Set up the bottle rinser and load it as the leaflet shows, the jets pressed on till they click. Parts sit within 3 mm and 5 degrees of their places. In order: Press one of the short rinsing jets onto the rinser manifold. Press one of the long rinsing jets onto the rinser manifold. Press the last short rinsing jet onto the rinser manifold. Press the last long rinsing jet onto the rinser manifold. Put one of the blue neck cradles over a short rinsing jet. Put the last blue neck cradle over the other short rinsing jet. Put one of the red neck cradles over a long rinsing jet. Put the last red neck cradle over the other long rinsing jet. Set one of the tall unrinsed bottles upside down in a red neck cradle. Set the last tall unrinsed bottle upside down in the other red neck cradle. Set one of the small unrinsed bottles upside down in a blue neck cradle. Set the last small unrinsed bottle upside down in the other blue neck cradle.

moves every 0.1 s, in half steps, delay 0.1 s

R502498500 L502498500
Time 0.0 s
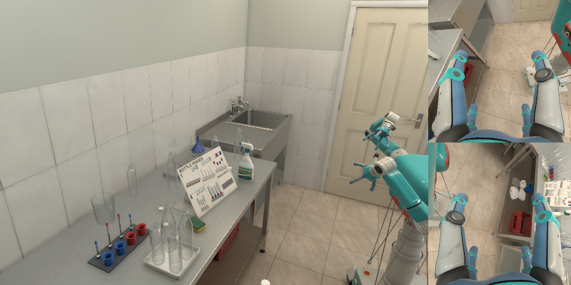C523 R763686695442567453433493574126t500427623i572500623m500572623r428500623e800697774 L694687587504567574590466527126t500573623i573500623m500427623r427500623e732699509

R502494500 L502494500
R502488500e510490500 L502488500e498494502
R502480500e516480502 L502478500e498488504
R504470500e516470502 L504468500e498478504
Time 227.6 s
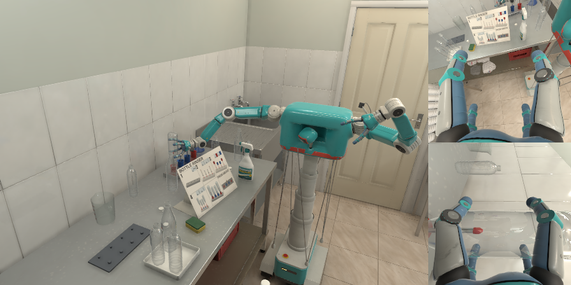C523 R430709715413504452464429560122t500432623i566500623m500568623r433500623e527657757 L667628590431567528505466594126t500573623i573500623m500427623r427500623e747644600

hold
hold
Rr501500500
hold
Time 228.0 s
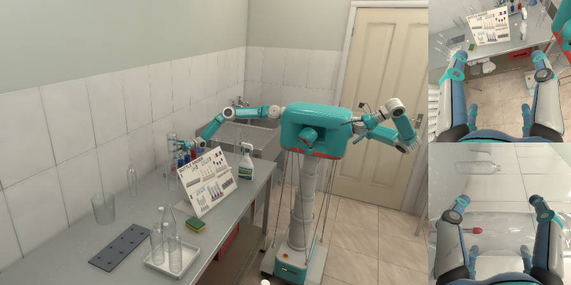C523 R430709715413504452464429560123t500432623i569500623m500568623r431500623e527657757 L667628590431567528505466594126t500573623i573500623m500427623r427500623e747644600

R501496503
R512496507
R524498515
R541498526
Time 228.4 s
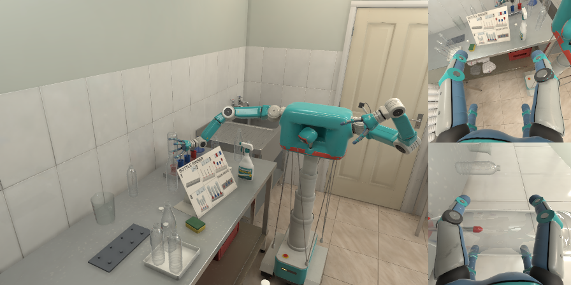C523 R432709716413504452464429560123t500432623i569500623m500568623r432500623e527656758 L667628590431567528505466594126t500573623i573500623m500427623r427500623e747644600

R555496534
R558482533
R551462528
R533434518
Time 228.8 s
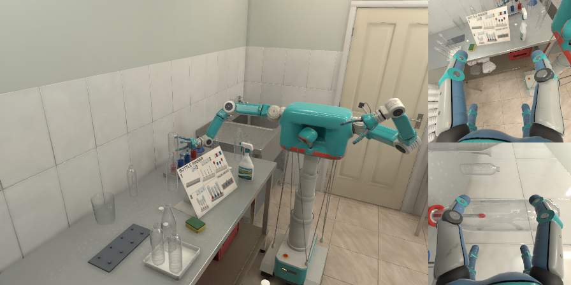C523 R443707722413504452464429560123t500432623i569500623m500568623r432500623e528649765 L667628590431567528505466594126t500573623i573500623m500427623r427500623e747644600

R514410508
R501396503
R499396502
R500396500
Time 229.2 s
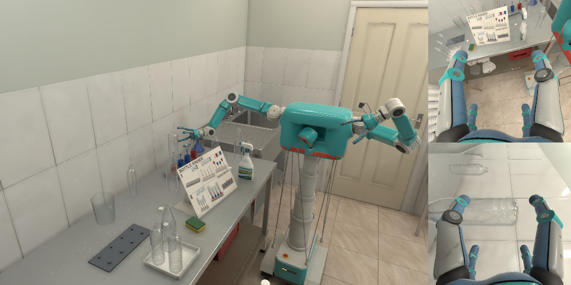C523 R446691724413504452464429560123t500432623i569500623m500568623r432500623e533634773 L667628590431567528505466594126t500573623i573500623m500427623r427500623e747644600

R500396500
R500396500
R499398502
R499410502
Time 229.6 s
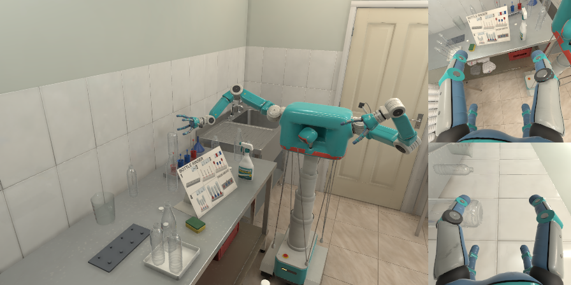C523 R445669723413504451464429560123t500432623i569500623m500568623r432500623e540623780 L667628590431567528505466594126t500573623i573500623m500427623r427500623e747644600

R501428503
R502458501
R500484500
hold
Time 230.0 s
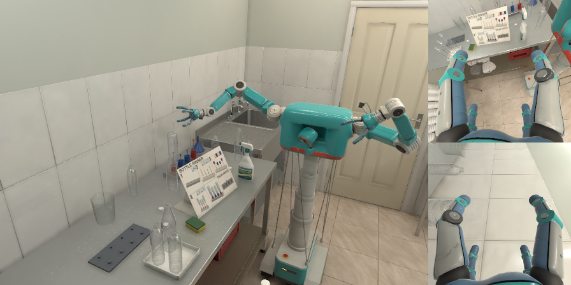C523 R446654723413504451463429560123t500432623i569500623m500568623r432500623e545618783 L667628590431567528505466594126t500573623i573500623m500427623r427500623e747644600

hold
hold
B503500500
B511500500
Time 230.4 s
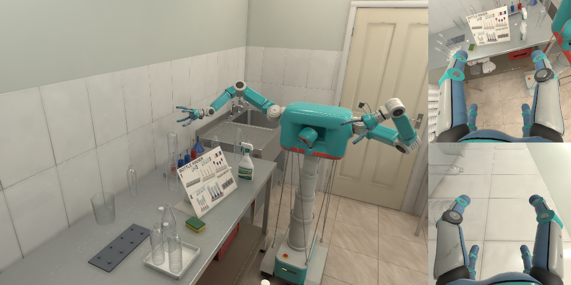C523 R445654723413504451463429560123t500432623i569500623m500568623r432500623e545618783 L667628590431567528505466594126t500573623i573500623m500427623r427500623e747644600

B520500500
B529500501
B537500501
B545500502
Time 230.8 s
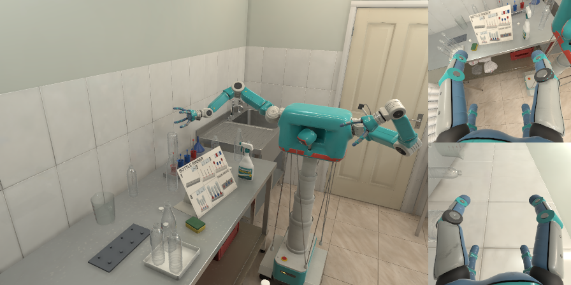C523 R441654714413503451463429560123t500432623i569500623m500568623r432500623e542618776 L662628581431567528505466594126t500573623i573500623m500427623r427500623e743644593

B552500502
B558500503
B563500503
B567501504
